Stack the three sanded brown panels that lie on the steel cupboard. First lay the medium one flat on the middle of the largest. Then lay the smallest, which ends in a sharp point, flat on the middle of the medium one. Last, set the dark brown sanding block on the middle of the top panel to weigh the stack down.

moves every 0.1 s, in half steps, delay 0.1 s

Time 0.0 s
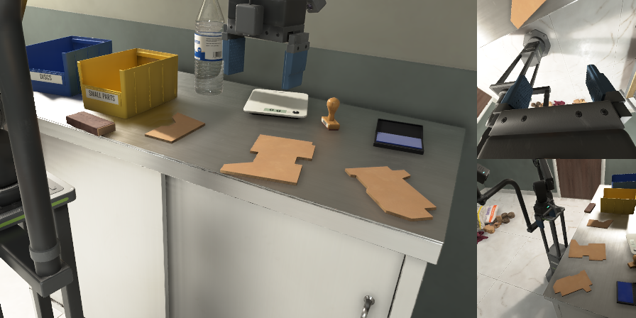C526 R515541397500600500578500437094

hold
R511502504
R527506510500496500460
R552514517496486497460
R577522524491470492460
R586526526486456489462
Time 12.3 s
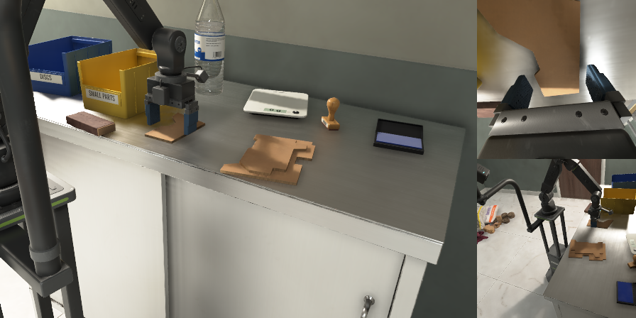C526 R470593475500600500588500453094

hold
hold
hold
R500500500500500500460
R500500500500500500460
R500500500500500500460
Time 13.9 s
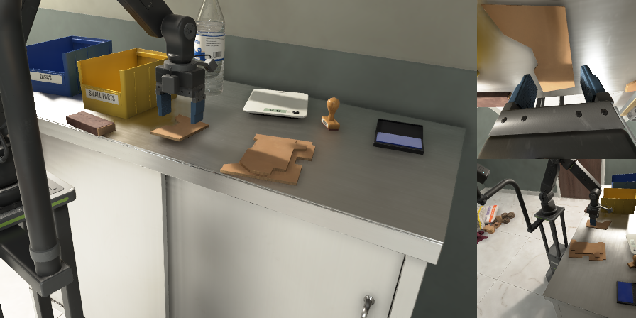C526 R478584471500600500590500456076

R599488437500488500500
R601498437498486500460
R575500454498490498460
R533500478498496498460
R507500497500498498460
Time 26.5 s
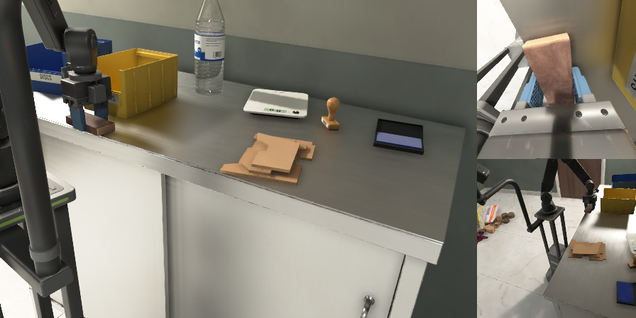C526 R422594477500600500559500581049

R522436490500504500500
R548434477500512500500
R577450463500520500500
R599472455500528500500
R612490454500538500500
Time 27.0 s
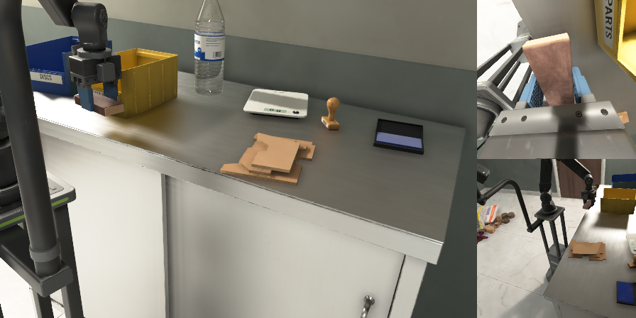C526 R432580473500600500565500576049

R618498455498546498500
R619502460498548498500
R620502464498550500500
R622502466500550500500
R623500469500550498500
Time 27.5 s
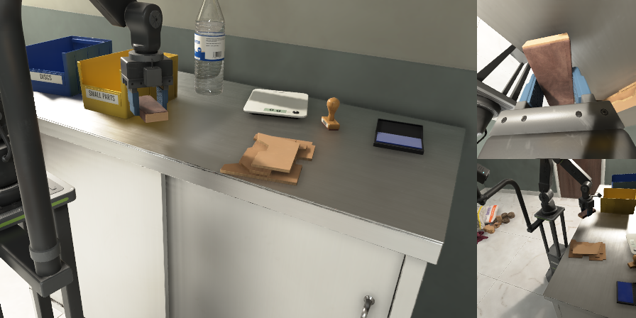C526 R462579462499600500590500544049

R625500471498550498500
R625502471498550500500
R624502473500550500500
R624504473500546498500
R624506473498540498500
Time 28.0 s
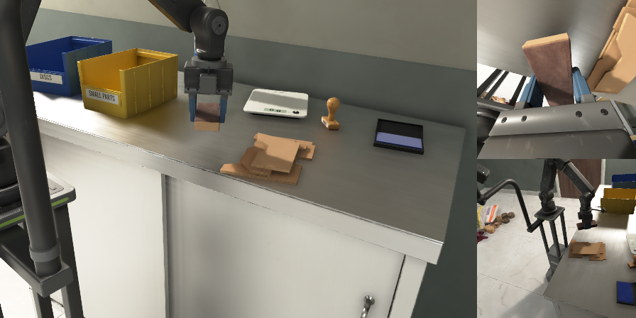C526 R495578454499600500600501500049

R618512474498532500500
R609522476500522500500
R586530481500512498500
R553536489
R526530495
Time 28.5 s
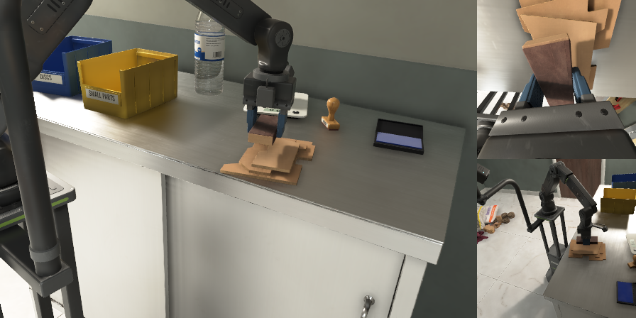C526 R524582447500600500597500474049

hold
hold
hold
hold
R500508502
R500514502
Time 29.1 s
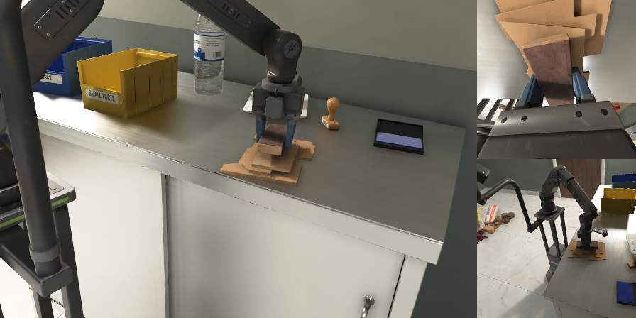C526 R527586447500600500597500474049

R500518500
R500514500
R500510500
R500504500500500500526
hold
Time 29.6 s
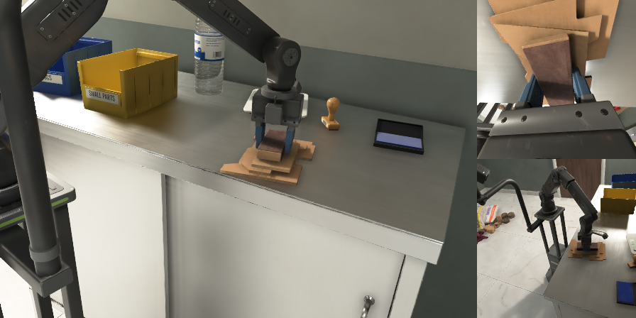C526 R527590447500600500597500474049

R500500500
hold
hold
hold
hold
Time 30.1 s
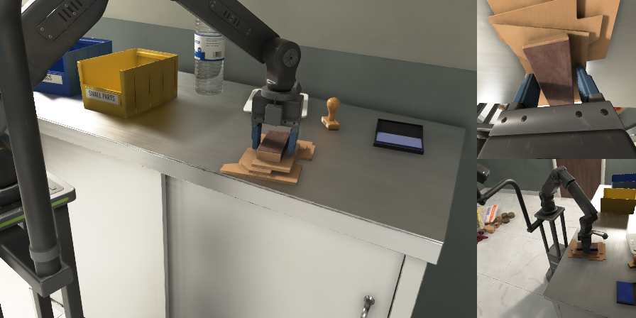C526 R527590447500600500597500474069

hold
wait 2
R500484500500500500519
R500464500
R496434497
R489414496
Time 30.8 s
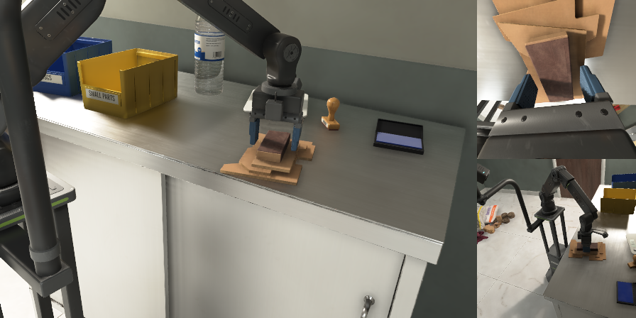C526 R527586447500600500597500474079

R479400492
R470402490
R472424488
R479452492
R489478496
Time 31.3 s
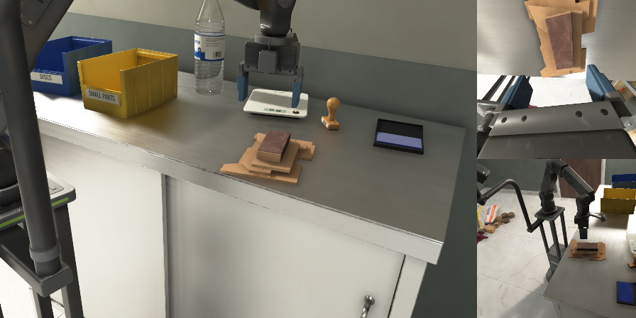C526 R522563445501600500597499474094

hold
hold
hold
hold
hold
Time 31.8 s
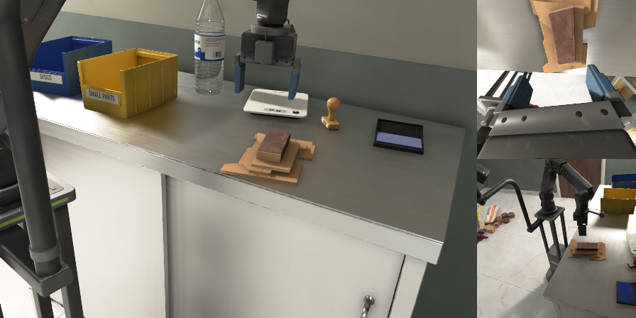C526 R520560444500600500597500474094

hold
hold
hold
hold
hold
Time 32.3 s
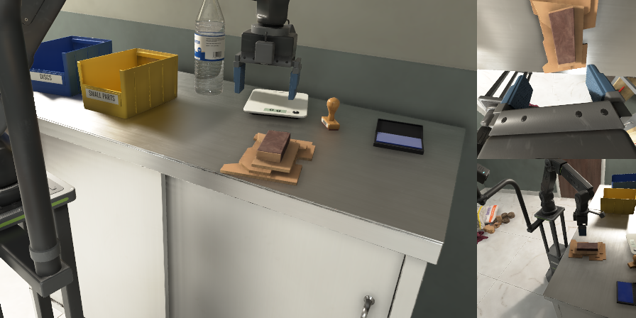C526 R520560444500600500597500474094

done
